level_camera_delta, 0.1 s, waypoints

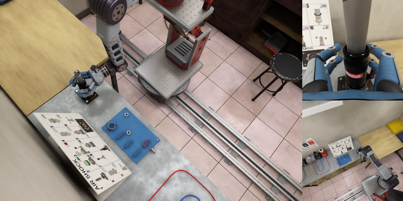R -321 998 533, -81 11 -58, -58 0 82, 53, tips 19 -36 147, 18 33 146, -18 33 146, -18 -36 146. Base. Camera 1907, 5 90 43, 100 -6 0

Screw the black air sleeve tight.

R520500480500499500502t500500500i500502500m500502501r500499500 B500500499
